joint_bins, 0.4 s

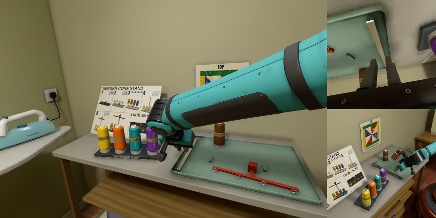R joints -43 -11 122 -45 56 84, 540 268 69, 63 -22 -75, 33 94 0, 18. Camera -54 282 379, 96 8 -25, 7 -100 -6

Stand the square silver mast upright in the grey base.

129 129 129 127 126 130 42
